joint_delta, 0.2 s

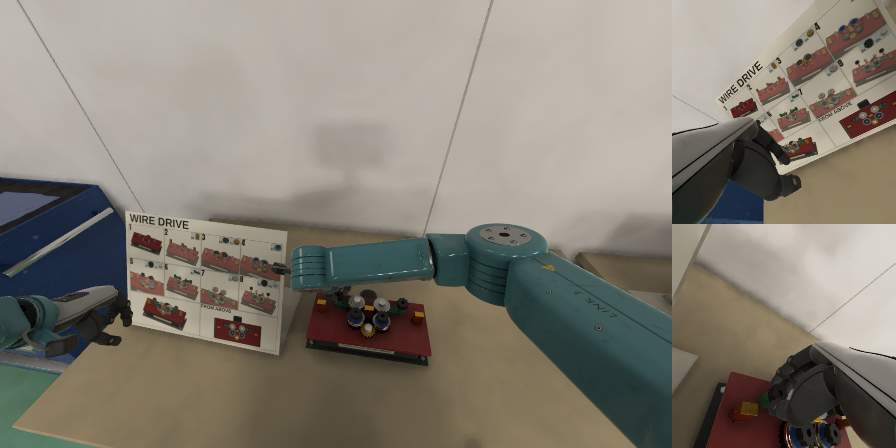R joints 80 10 -97 91 45 -102 124, 489 -54 103, 0 1 -100, 75 -66 -1, 16, tips 13 29 124, 26 59 125, 6 61 125. L joints 65 89 -76 128 51 -53 53, 410 371 164, 0 0 -100, -100 1 0, 9, tips 15 -29 125, 15 -64 125, 6 -44 74. Torso joints 379. Base. Camera 131 -10 599, 79 -9 -61, -11 -99 0

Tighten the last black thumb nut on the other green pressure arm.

R498495504492503492510485t508535484i494483492m499484492 L500500500500500500500501t500500500i500500500m500500500 B500500500
